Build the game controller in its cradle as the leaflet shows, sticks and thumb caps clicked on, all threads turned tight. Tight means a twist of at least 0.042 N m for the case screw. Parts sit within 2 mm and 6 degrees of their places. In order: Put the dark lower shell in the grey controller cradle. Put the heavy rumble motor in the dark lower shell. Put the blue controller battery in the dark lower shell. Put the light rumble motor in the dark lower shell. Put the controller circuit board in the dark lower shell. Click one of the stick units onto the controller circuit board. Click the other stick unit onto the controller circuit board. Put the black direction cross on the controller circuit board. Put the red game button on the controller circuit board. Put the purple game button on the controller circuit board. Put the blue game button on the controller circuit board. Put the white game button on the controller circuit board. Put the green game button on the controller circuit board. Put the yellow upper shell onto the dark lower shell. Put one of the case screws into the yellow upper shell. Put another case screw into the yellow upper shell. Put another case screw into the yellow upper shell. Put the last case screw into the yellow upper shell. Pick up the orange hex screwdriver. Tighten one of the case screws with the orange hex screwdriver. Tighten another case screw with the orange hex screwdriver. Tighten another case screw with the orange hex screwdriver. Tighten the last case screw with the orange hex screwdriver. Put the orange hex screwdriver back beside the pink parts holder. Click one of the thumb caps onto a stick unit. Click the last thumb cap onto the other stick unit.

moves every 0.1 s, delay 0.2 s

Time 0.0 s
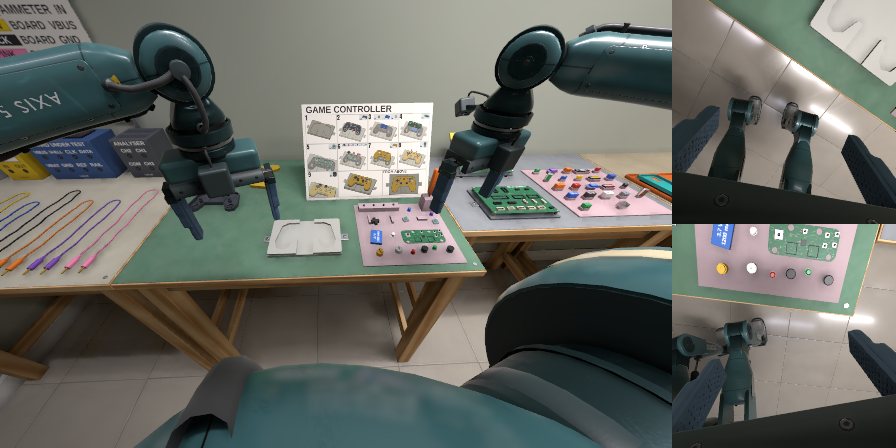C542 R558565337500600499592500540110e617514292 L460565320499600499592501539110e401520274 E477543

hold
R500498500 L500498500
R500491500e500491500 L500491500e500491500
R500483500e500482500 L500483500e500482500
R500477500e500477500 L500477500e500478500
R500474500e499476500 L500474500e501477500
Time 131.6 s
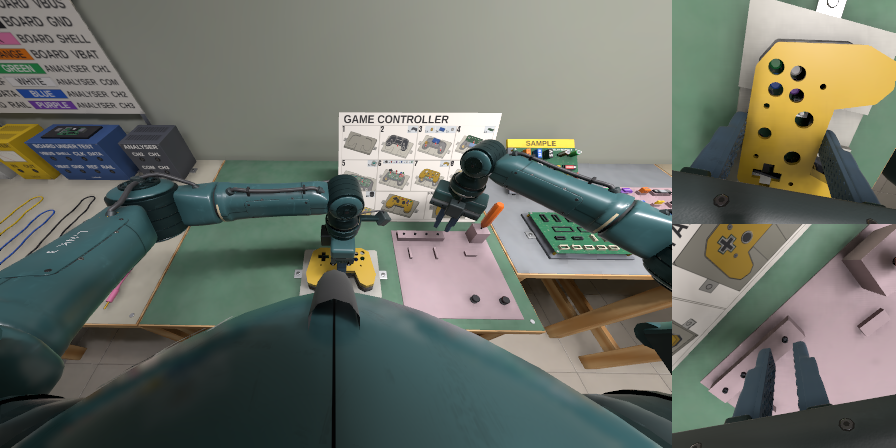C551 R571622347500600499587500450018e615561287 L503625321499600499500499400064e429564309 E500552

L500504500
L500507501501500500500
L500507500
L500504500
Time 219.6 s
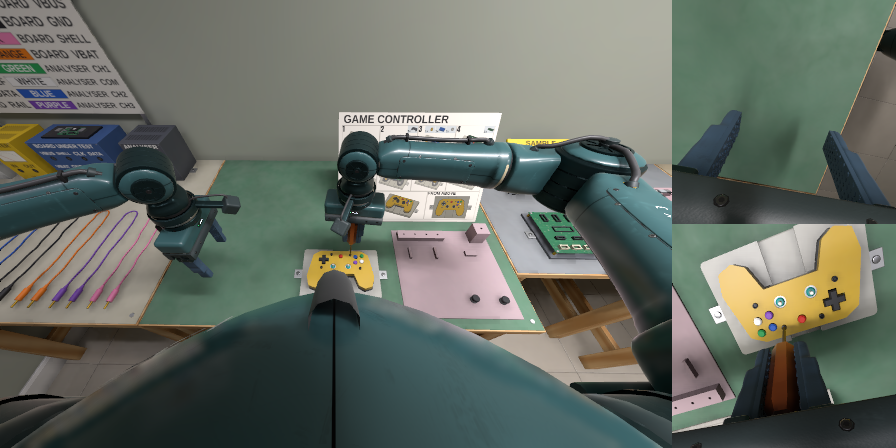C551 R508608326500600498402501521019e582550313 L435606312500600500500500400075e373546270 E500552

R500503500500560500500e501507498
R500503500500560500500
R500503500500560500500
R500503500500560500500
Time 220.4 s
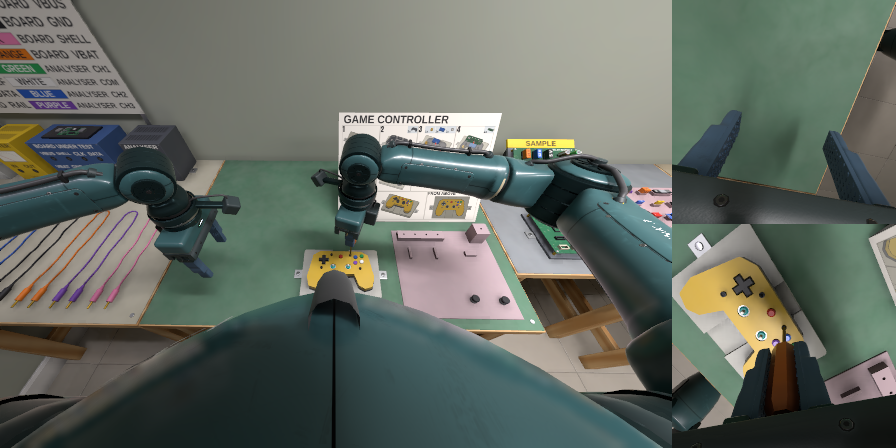C551 R508608326499600500543501591019e583556311 L435606312500600500500500400075e373546270 E500552

R500502500500560500500
R500502500500560500500
R500502501500561500500
R501502501500561500500e498510497
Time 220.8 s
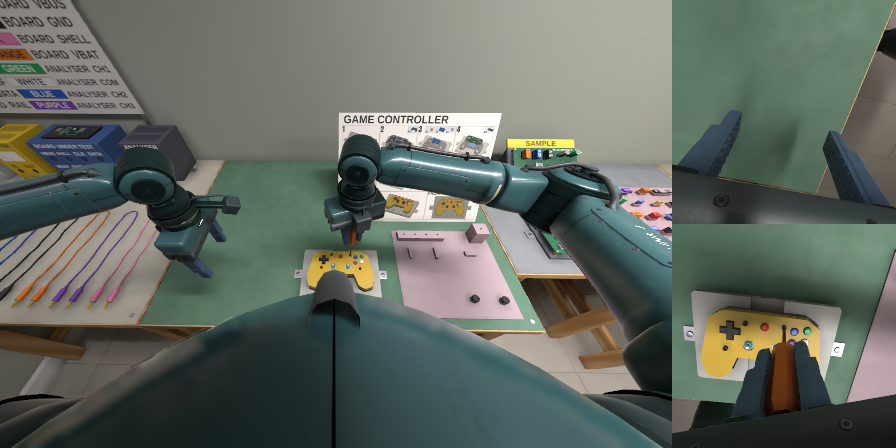C551 R508609326500600501599500513019e581561311 L435606312500600500500500400075e373546270 E500552

R501502500500561500500
R500502500501557500500
R500502500501537500500
R500502500500515500500
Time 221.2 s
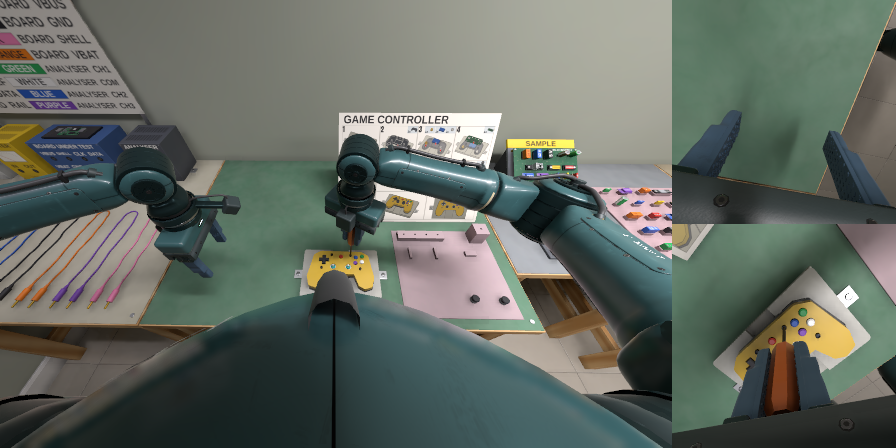C551 R509609326501600500580499440019e580564310 L435606312500600500500500400075e373546270 E500552

hold
hold
R500502500500492500500
R500501501500483500500
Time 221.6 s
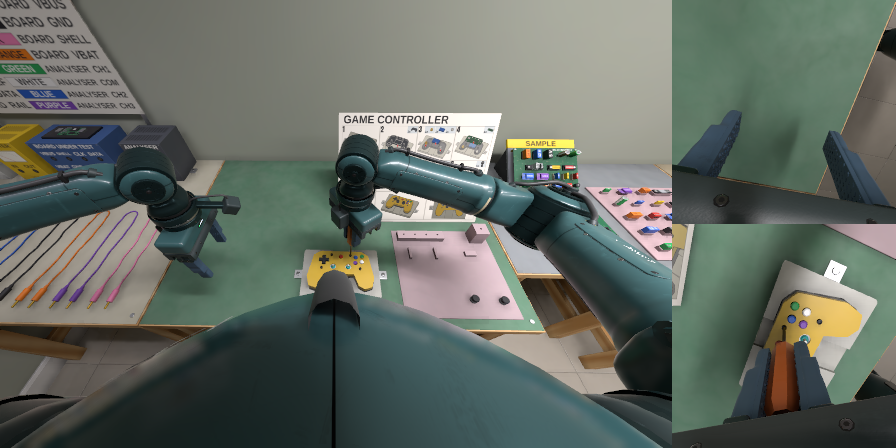C551 R509609326502600500558499418019e580566309 L435606312500600500500500400075e373546270 E500552

R500501501500487500500
hold
R500498500
R500496500
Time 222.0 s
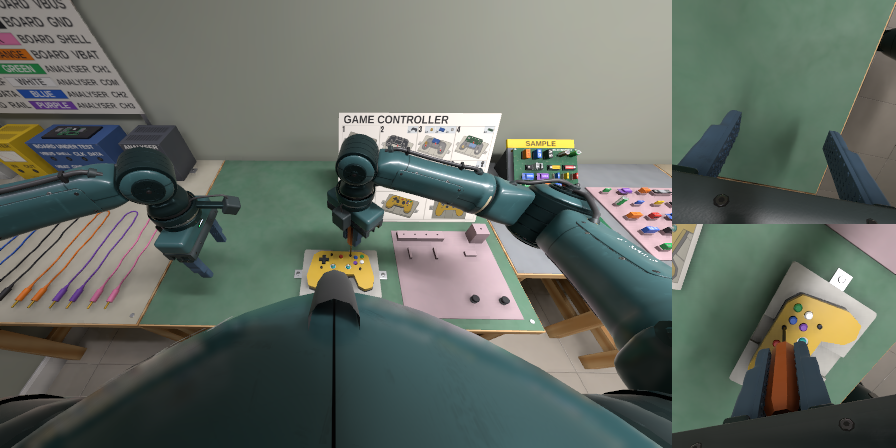C551 R509609326502600500570499428019e580565309 L435606312500600500500500400075e373546270 E500552

hold
hold
hold
R499493500500497500500e500493503
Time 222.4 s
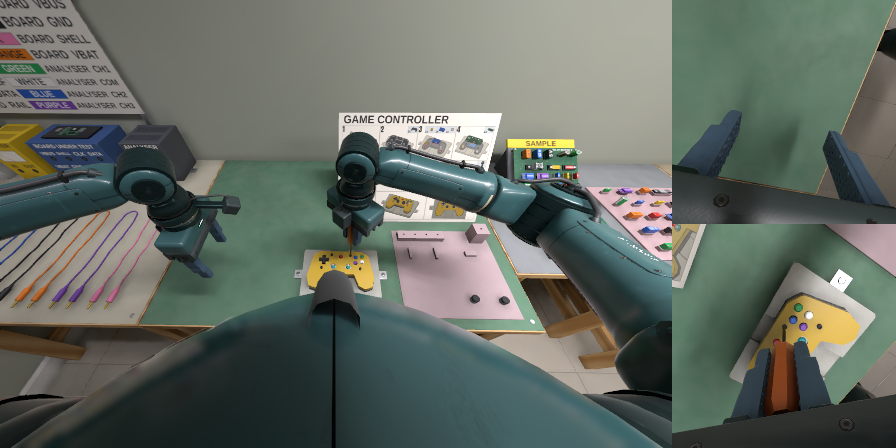C551 R509608326502600500570499429019e580565309 L435606312500600500500500400075e373546270 E500552

R497487500500491500500e500482507
R496489500500476501500e499477508
R495494500499460501500
R495497500499450500500
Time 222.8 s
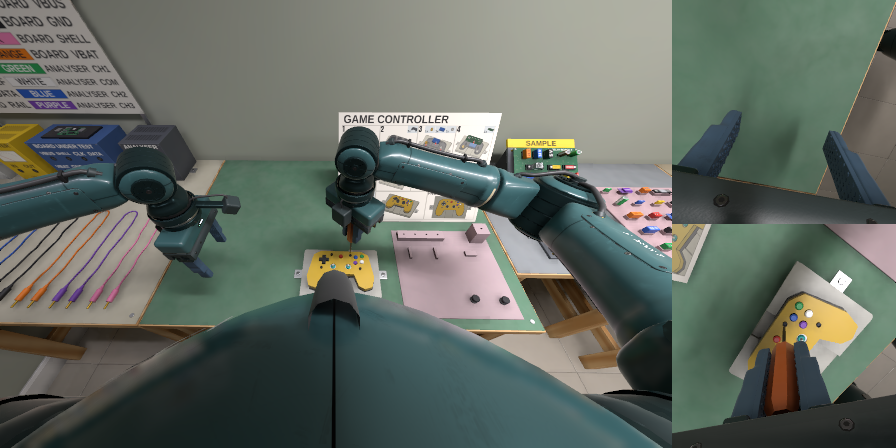C551 R508604326501600501578499437019e580559312 L435606312500600500500500400075e373546270 E500552

R495499500500446500500
R496499500500445500500
R496499500500445500500
R496499500500445501500e498489503
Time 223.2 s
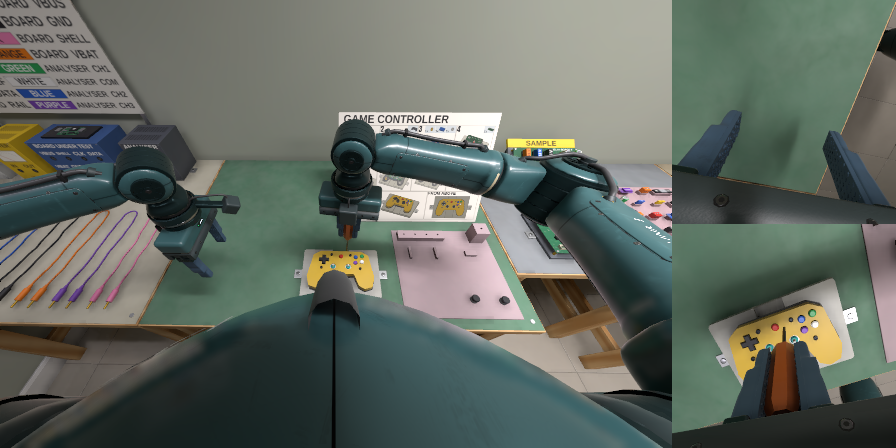C551 R506603326500600500600500497019e579556313 L435606312500600500500500400075e373546270 E500552

R496499500500444501500e500491502
R497499501500444500500e498493502
R496500500500445500500
R496499500500445500500
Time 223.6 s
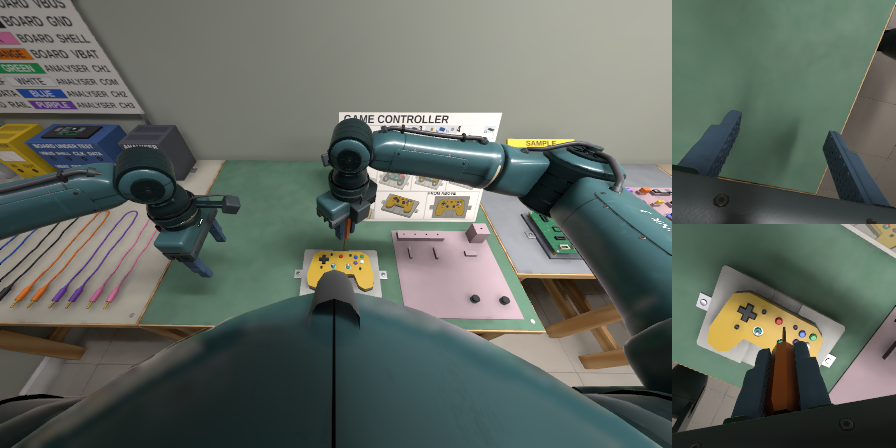C551 R504602326499600500569501573019e579552314 L435606312500600500500500400075e373546270 E500552

R497499500500444500500
R497499500500444500500
R497499500500445500500
R496499500500445501500
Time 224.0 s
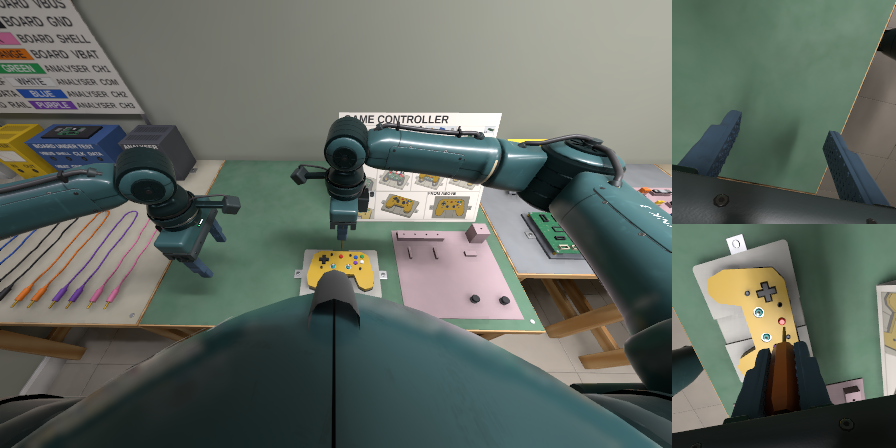C551 R503602326499600499492501600019e577550314 L435606312500600500500500400075e373546270 E500552

R496499500500444501500e497493502
R497499500500444500500e497493502
R497499500500445500500
R496499500500444500500
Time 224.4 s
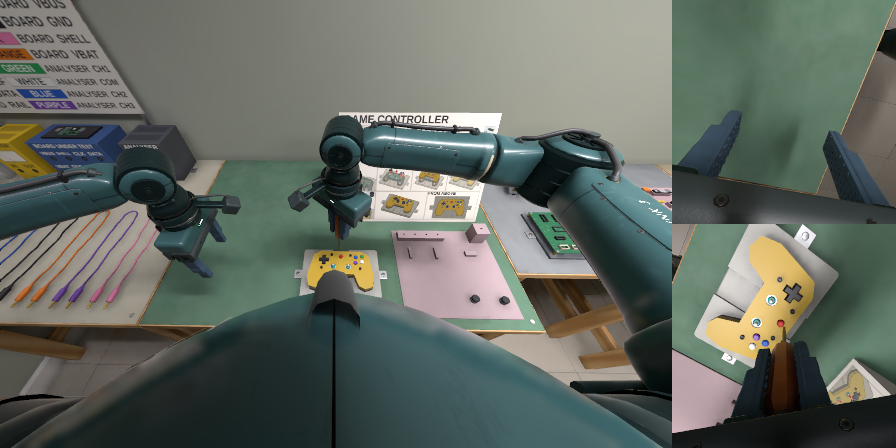C551 R501602326499600498420501560019e576548315 L435606312500600500500500400075e373546270 E500552

R496499500500444501500
R496499500500445501500e495492502
R496499500500445500500
R495499500500447500500
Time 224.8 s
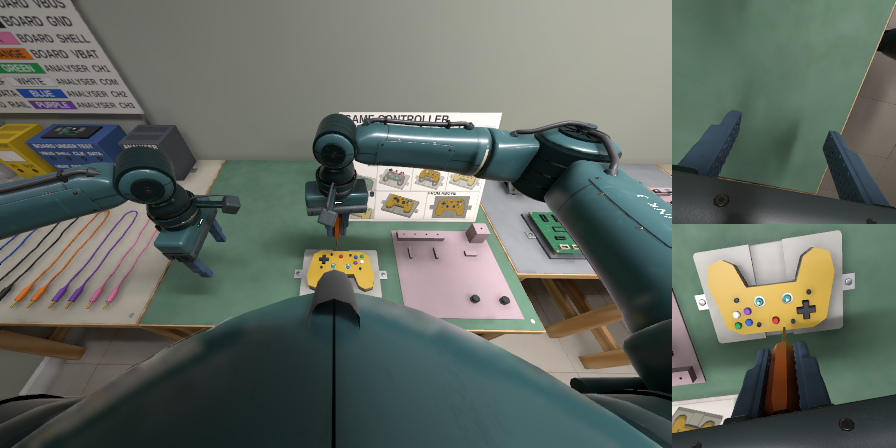C551 R499601326501600497402500480019e573547316 L435606312500600500500500400075e373546270 E500552

R495500500500453501500
R496502500500466501500
R497504500500480500500
R498503500500491500500
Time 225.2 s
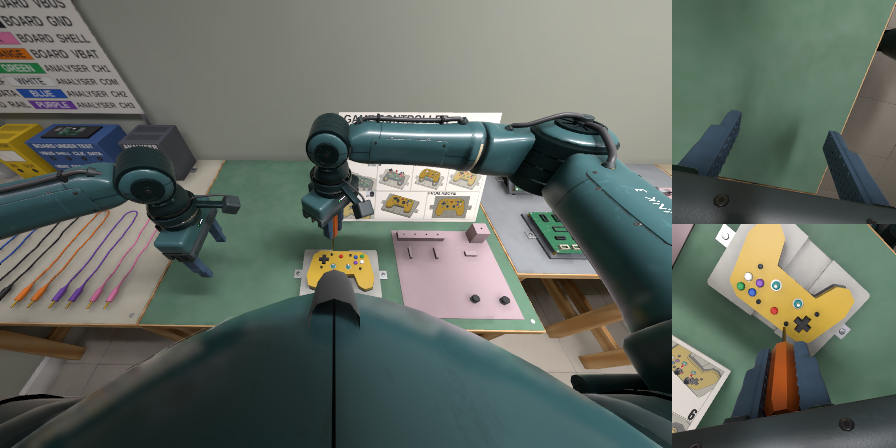C551 R497601326501600498444499417019e571544316 L435606312500600500500500400075e373546270 E500552

hold
hold
R501500500500500500500
hold
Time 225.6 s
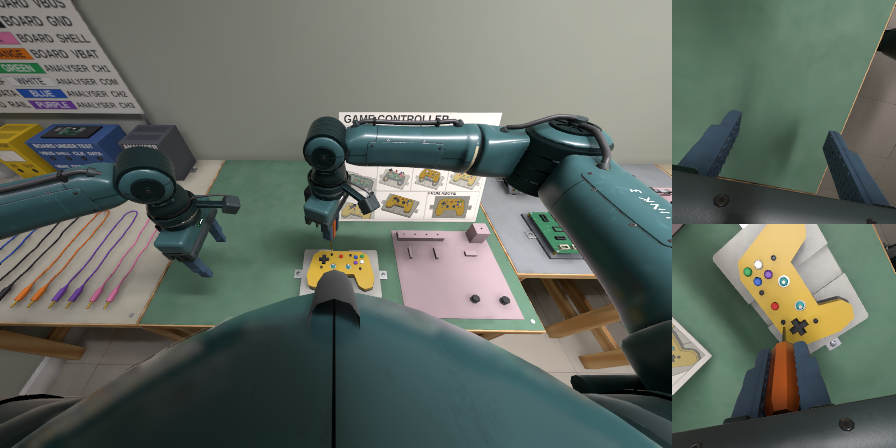C551 R497602326501600498461499408019e570545317 L435606312500600500500500400075e373546270 E500552

R500500500
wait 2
R500505500
R500509500
R500510500
R500509500
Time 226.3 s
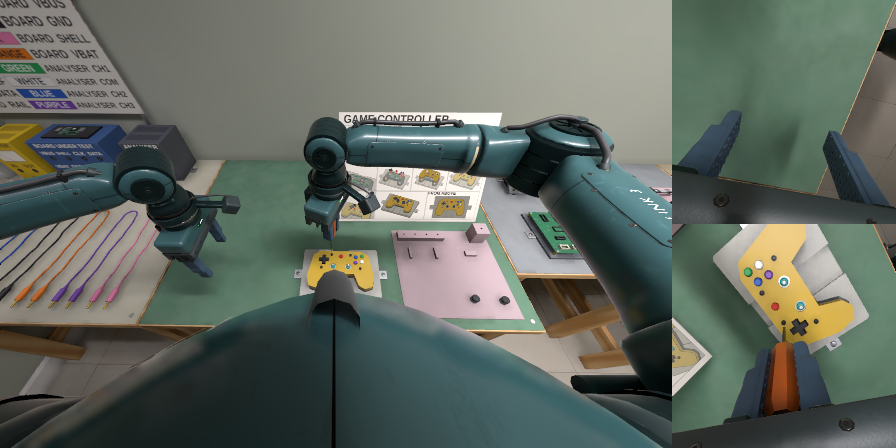C551 R497603326501600498461499408019e570545317 L435606312500600500500500400075e373546270 E500552

R500508500
R500506500501504500500
R500504500501524500500
R500502500500546500500e502504499
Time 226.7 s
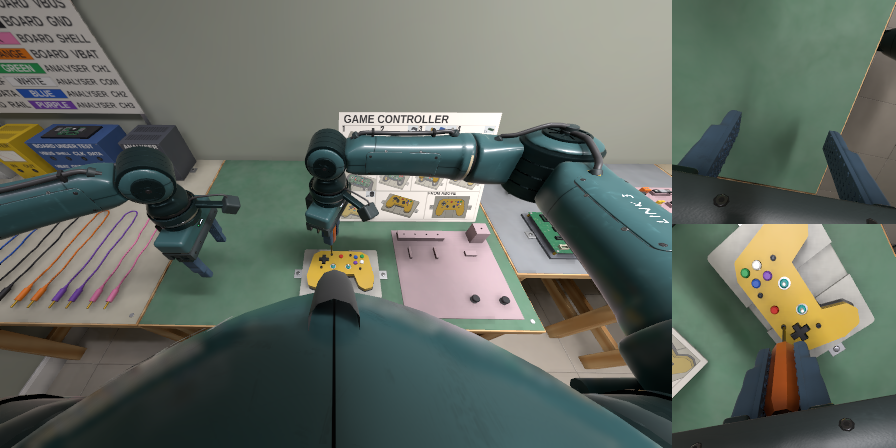C551 R497607326501600498461499408019e570548316 L435606312500600500500500400075e373546270 E500552

R500502500499556500500
R500502500500558500500
R500502500500558500500
R500502500500558500500e502504499
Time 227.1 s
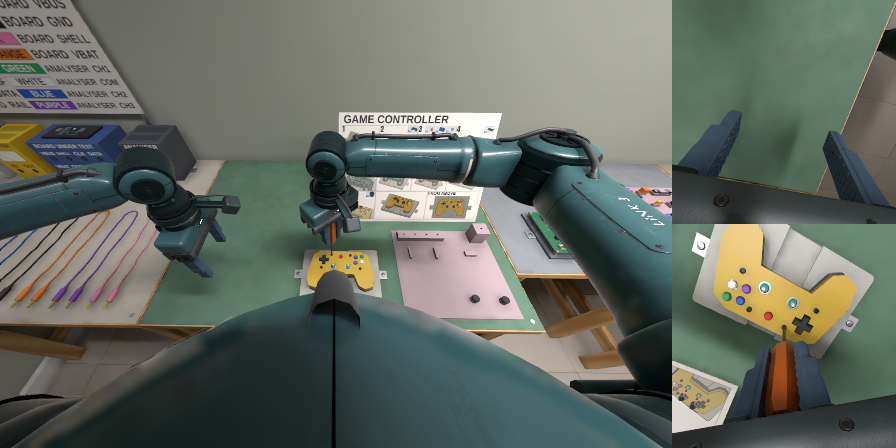C551 R497608326501600498417500444019e570549316 L435606312500600500500500400075e373546270 E500552

R500502500500559500500
R500502500500559500500
R500502500500558500500
R500502500499558500500
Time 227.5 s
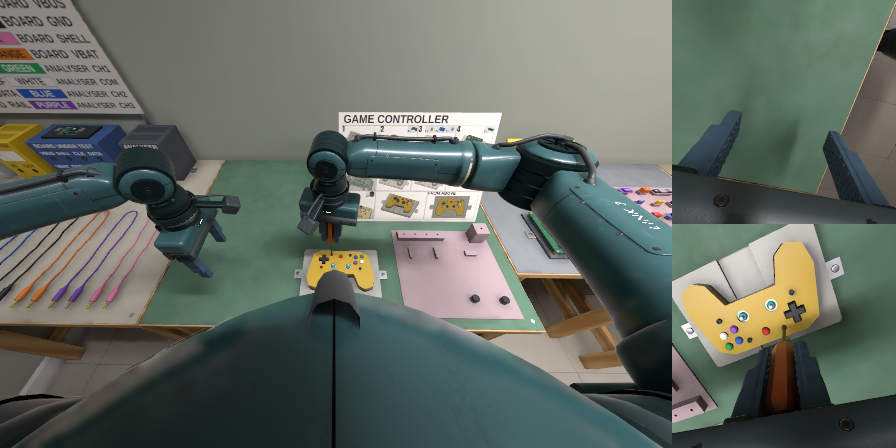C551 R497608326500600498404500527019e571551316 L435606312500600500500500400075e373546270 E500552

R500502500499559501500e502507498
R500502500500559501500
R500502500500559500500
R500502500499558500500
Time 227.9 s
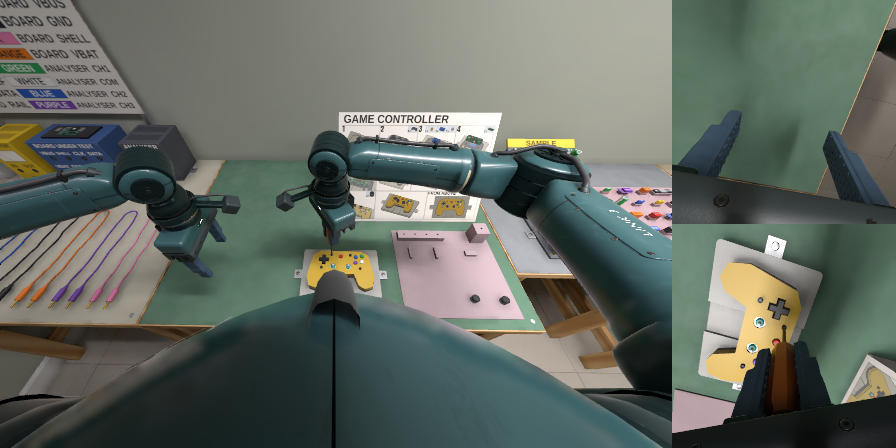C551 R497608326499600499459501591019e571555315 L435606312500600500500500400075e373546270 E500552

R500502500500558500500
R500502500500559500500e499508498
R500502500500559500500
R500502500500558500500
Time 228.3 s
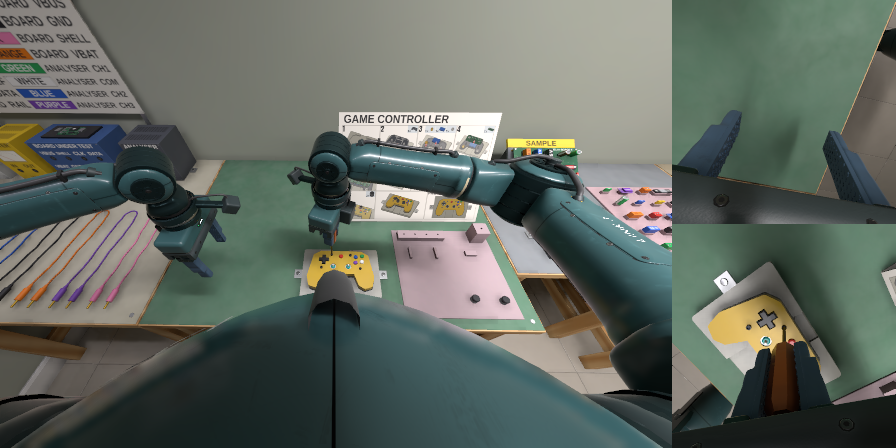C551 R497608326499600500544500590019e571559314 L435606312500600500500500400075e373546270 E500552

R500502500500558501500
R500502500500559501500
R500502500500559500500e497511496
R500502500499559500500e498506498
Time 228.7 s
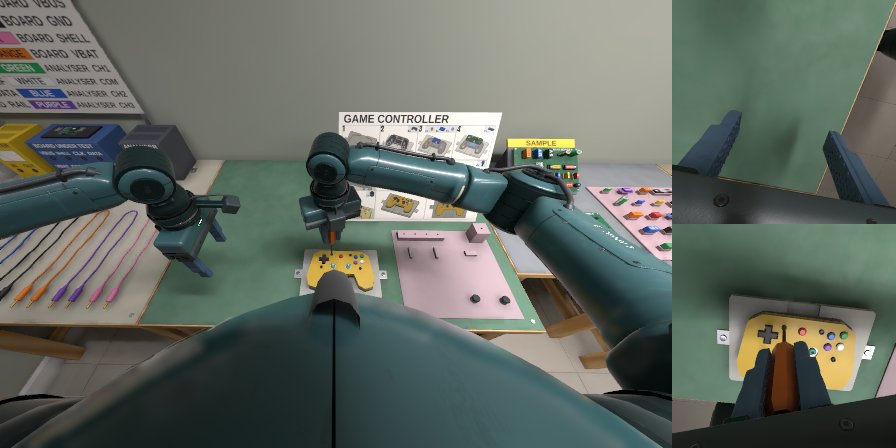C551 R497608326500600501597500524019e570562313 L435606312500600500500500400075e373546270 E500552

R500502500500558501500e500500500
R500502500500558500500
R500502500500559500500e497508497
R500502500500555500500
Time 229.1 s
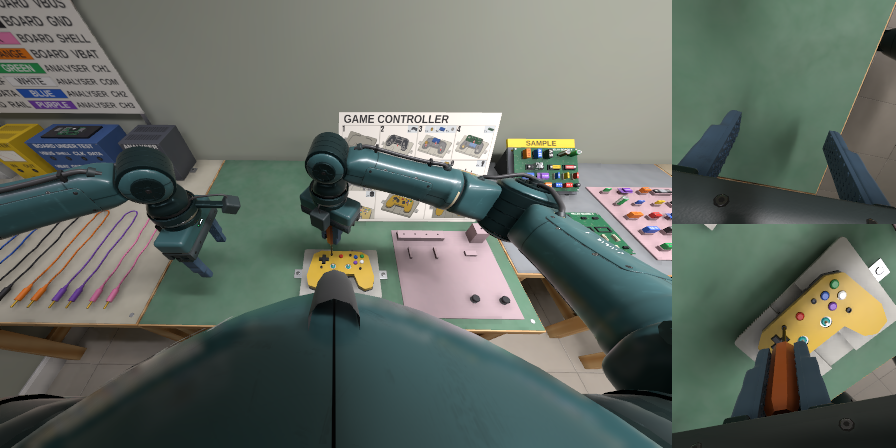C551 R497608326501600501580500440019e569565312 L435606312500600500500500400075e373546270 E500552

R501502500500534501500
R501502500500511501500
R500499500500495500500
R500497500500487500500
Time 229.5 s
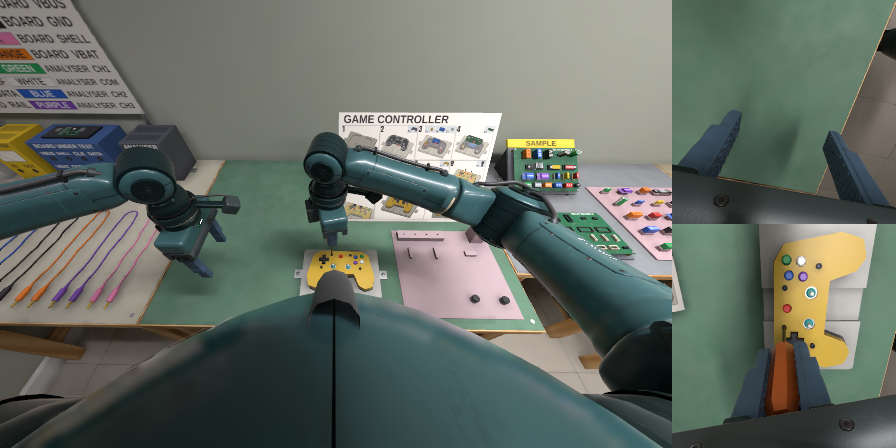C551 R497608326501600500521500402019e568568311 L435606312500600500500500400075e373546270 E500552

R500496500500490500500
R500498500500496500500
hold
hold
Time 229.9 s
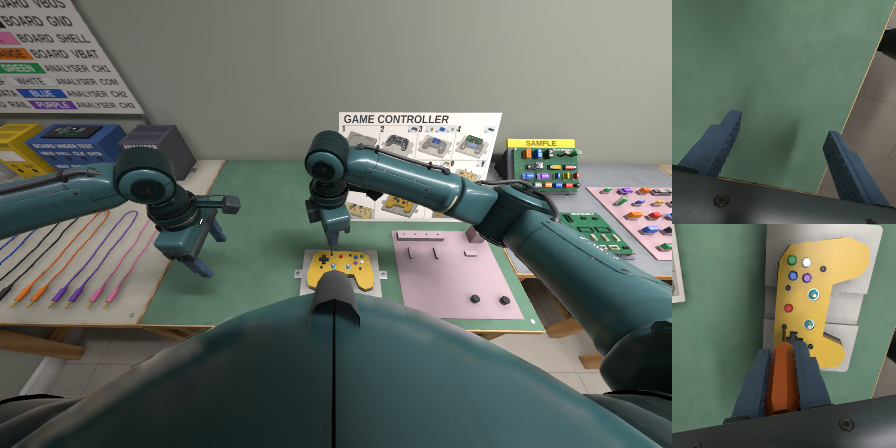C551 R497607326501600500531500405019e568568311 L435606312500600500500500400075e373546270 E500552

R500499500500476500500
R500498500500452500500
R500499501500444500500
R500500500500443500500e505487504
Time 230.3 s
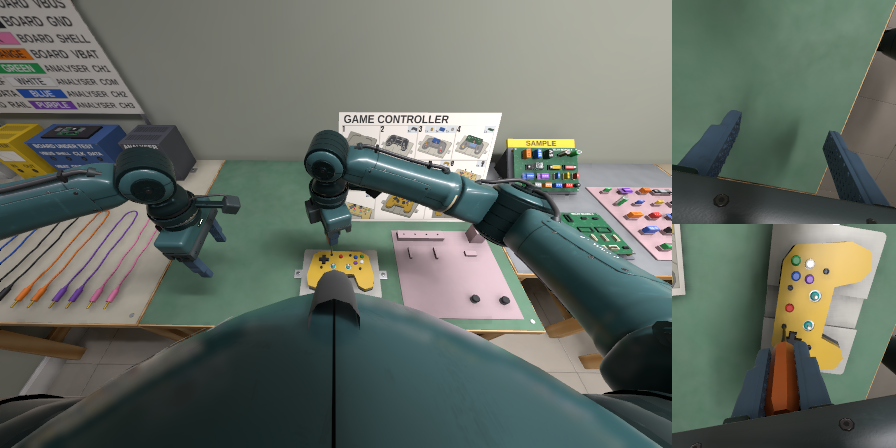C551 R497607326501600500555500416019e569565312 L435606312500600500500500400075e373546270 E500552

R500500500500442500500
R500499500500442500500
R500499500500443500500
R500500500500443500500
